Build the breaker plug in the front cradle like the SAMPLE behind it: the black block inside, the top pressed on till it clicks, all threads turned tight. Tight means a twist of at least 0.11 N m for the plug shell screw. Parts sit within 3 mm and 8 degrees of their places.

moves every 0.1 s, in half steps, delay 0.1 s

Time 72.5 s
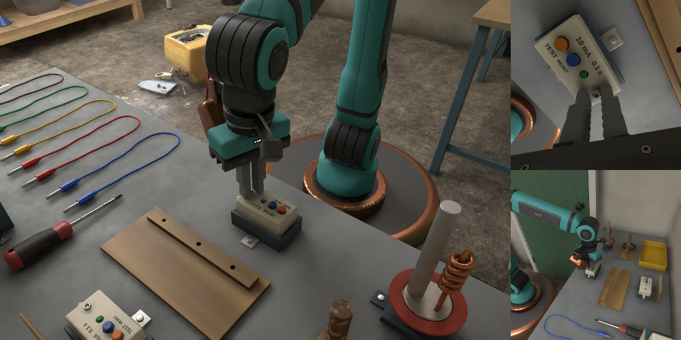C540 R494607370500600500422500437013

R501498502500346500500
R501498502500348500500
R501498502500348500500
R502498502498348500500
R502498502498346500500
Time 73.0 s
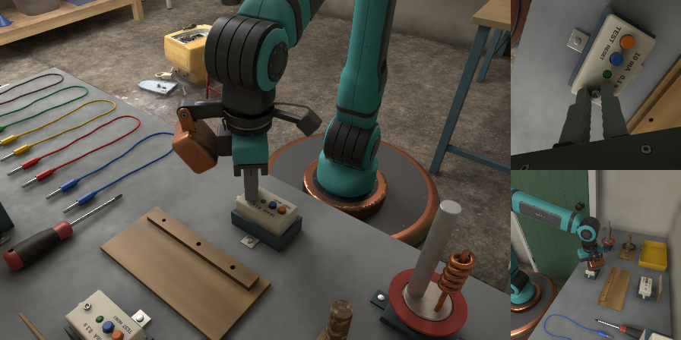C540 R494607370500600501514501401013

R501498503498346499500
R501498503500346500500
R501498501499346501500
R501498502498346501500
R501498502500346500500
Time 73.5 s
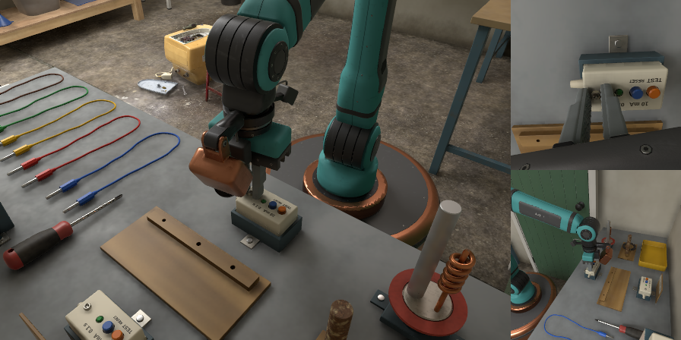C540 R494608370500600500593500462013

R500496502500346500500
R500498500500346500500
R502498500500346500500
R502498501500348500500
R502498501500348500500
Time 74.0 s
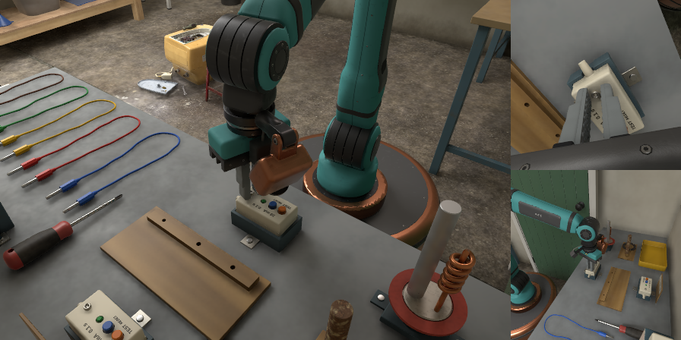C540 R494607370500600500579500561013

R501496502500348500500
R501498502500346500500
R501498502500346500500
R500498502500354500500
R500498502500392500500
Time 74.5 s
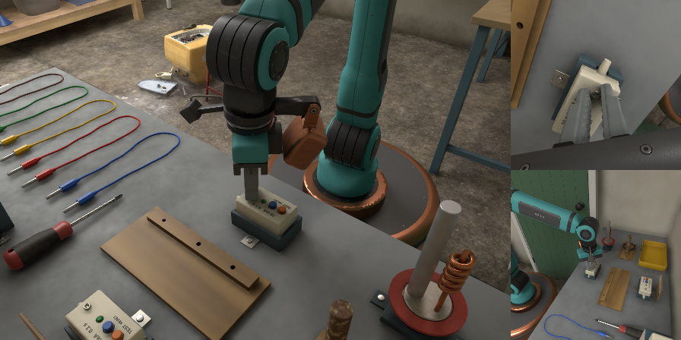C540 R494607370500600499488501599013

R502498501502444501495
R502498501502520501500
R502498501500584500497
R502498501500628500500
R502498501500646500497
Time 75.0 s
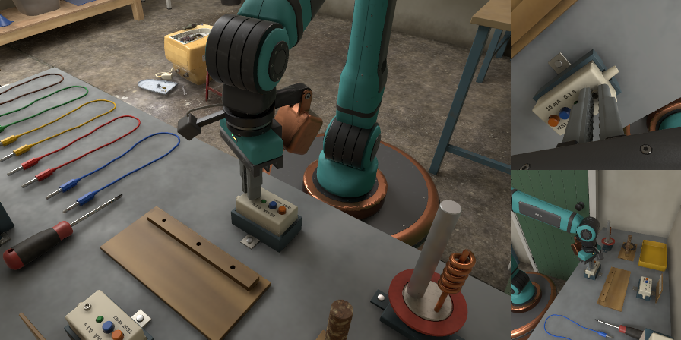C540 R494608370500600500459500591008

R501498502500652500500
R502498502500652500500
R500498502500654500500
R501498502500654500500
R501498502500654500500
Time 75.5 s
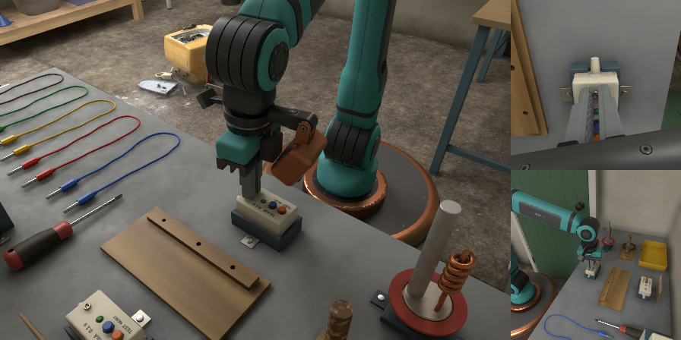C540 R494608370500600500556500583008

R501498501499654501500
R502498501499654502500
R501498503500654500500
R502498502500652500500
R502498502500652500500
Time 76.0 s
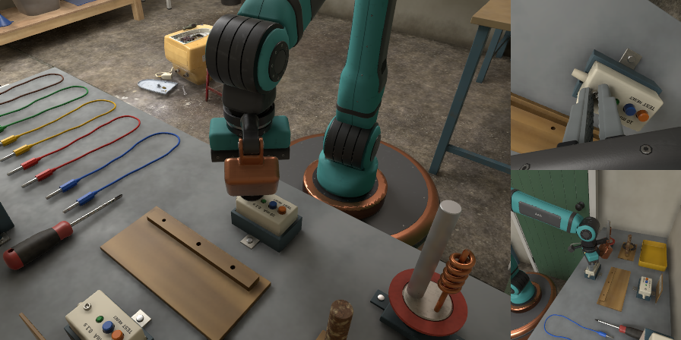C540 R494608370500600500600500494008

R502498501500654500500
R501498502500654500500
R501498502500654500500
R502498501500654500500
R502498501502654501500
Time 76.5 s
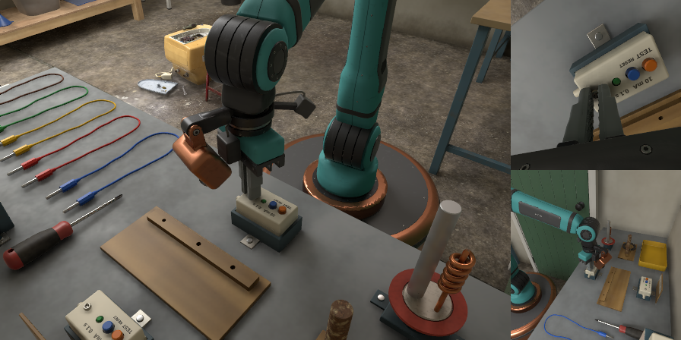C540 R494608370500600500545500411008

R501498502500654500500
R502498502500654500500
R502498502500652500500
R503498501500652500500
R503498501502654499500
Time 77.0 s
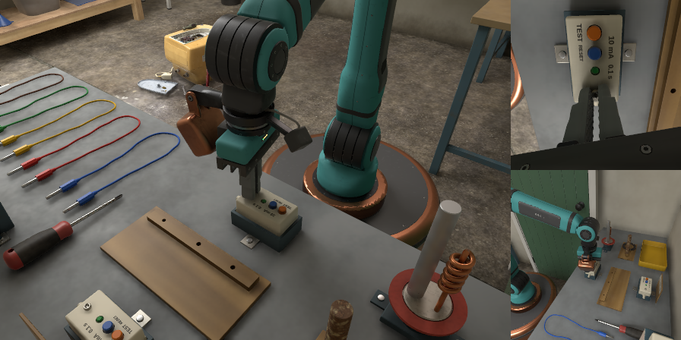C540 R494608370500600500446500416008

R501498501501654499500
R502498501500646500500
R502498501500608500500
hold
hold
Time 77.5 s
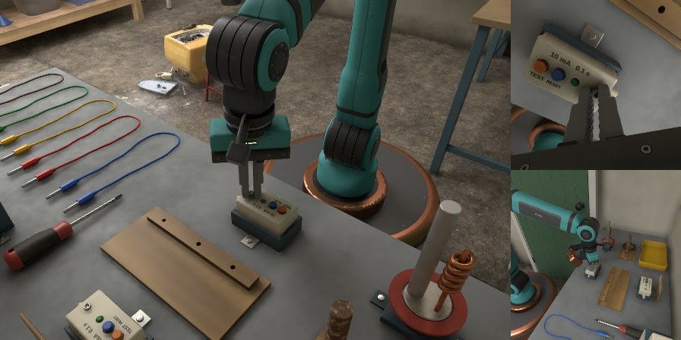C540 R494608370500600500400500499008

hold
hold
hold
R502498502500454500505
R502498500500408500500
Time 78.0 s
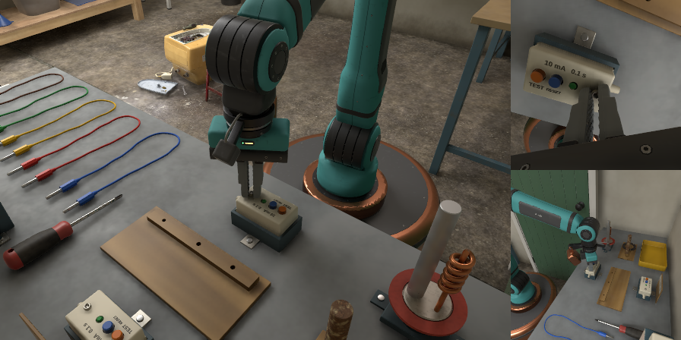C540 R494608370500600500400500510008

R502498500500368500500
R502498500500354500500
R502498501500348500500
R502498501500346500500
R502498501500346500500
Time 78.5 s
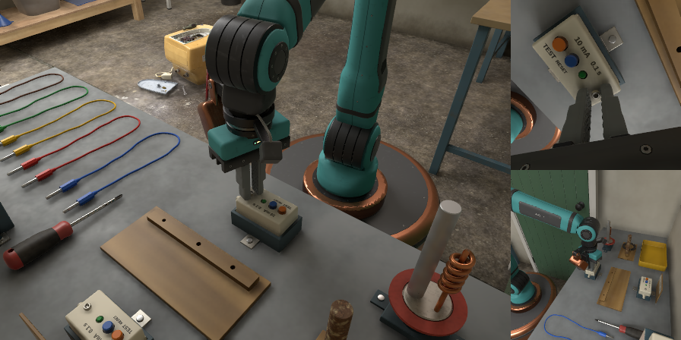C540 R494608370500600500422500438013

R501498502500346500500
R501498502500346500500
R501496502500346500500
R500496502500346500500
R502496502498346500500
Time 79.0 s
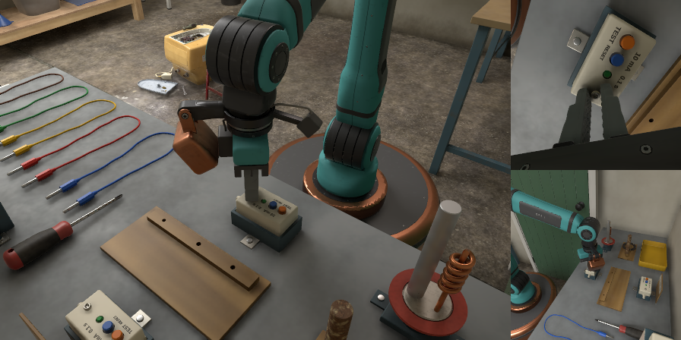C540 R494608370500600501515501401013

R501498503498346499500
R502498501498348499500
R501498501500348500500
R501498502500346500500
R501498502500346500500
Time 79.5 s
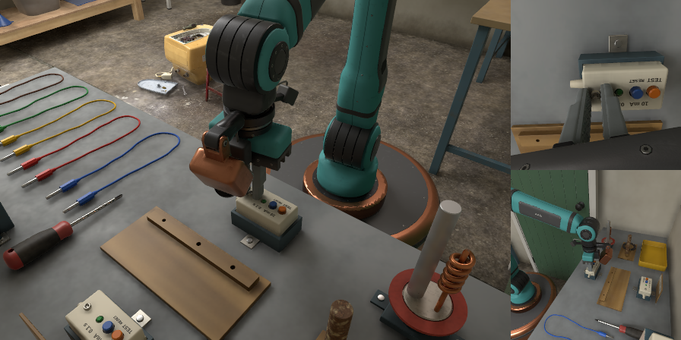C540 R494608370500600500593500462013

R500498502500346500500
R500498502500346500500
R502498500500346500500
R502498501500346500500
R502498501500348500500
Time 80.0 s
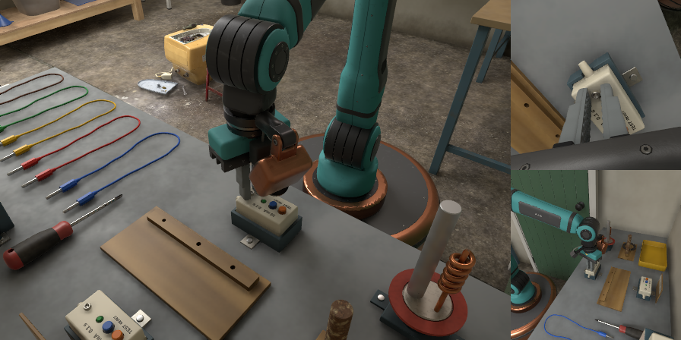C540 R494608370500600500579500561013

R501498502500348500500
R501498502500346500500
R501498502500346500500
R500498502500354500500
R500496502500392500500
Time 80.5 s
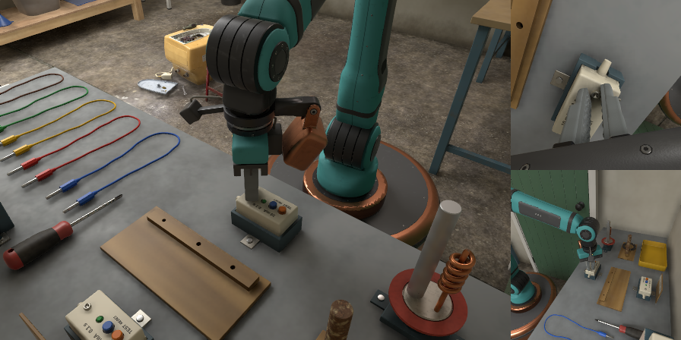C540 R494608370500600500487500599013

R502496501500446500495
R502498501502520501500
R502498501502584501497
R502498501500626500500
R502498501500646500497
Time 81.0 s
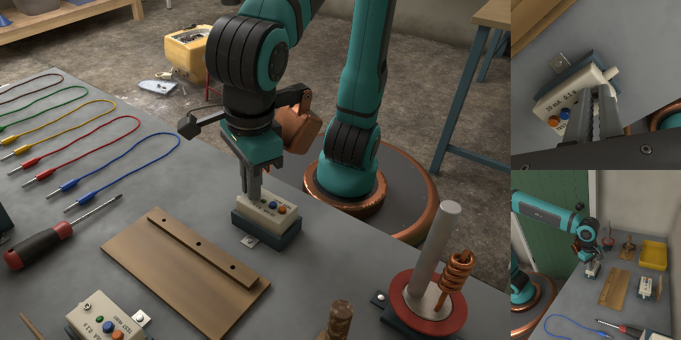C540 R494608370500600500459500591008

R502498500498652500500
R502498500500654500500
R500498502500654500500
R501498502500654500500
R501498502498654501500
